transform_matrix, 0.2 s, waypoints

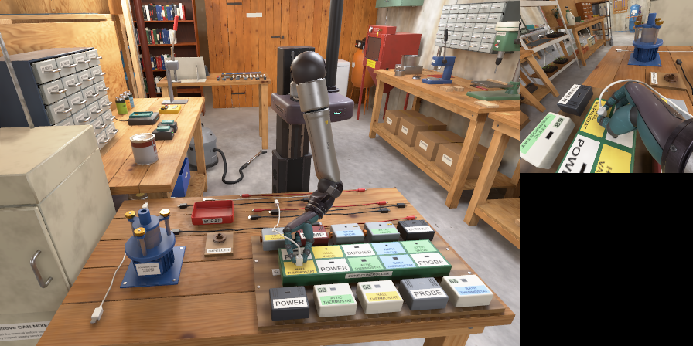R 610 -229 71, 67 -15 -73, -16 -99 6, 3, tips 18 35 123, 16 61 125, 6 45 63, -10 43 56, -22 42 51. Base. Camera 1221 -490 670, -87 21 -45, 25 97 -1
matrix: 0.726 -0.158 0.670 0.610 -0.077 -0.986 -0.149 -0.229 0.684 0.056 -0.728 0.071; gripper: 0.003; thumb: 0.018 0.035 0.123; index: 0.016 0.061 0.125; middle: 0.006 0.045 0.063; ring: -0.010 0.043 0.056; little: -0.022 0.042 0.051
base: 0.000 0.000 0.000

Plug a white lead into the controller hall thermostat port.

matrix: 0.726 -0.188 0.661 0.612 -0.104 -0.981 -0.165 -0.229 0.680 0.051 -0.732 0.074; gripper: 0.000; thumb: 0.019 0.068 0.107; index: 0.022 0.026 0.107; middle: 0.006 0.044 0.063; little: -0.021 0.041 0.051
base: 0.000 0.000 0.001
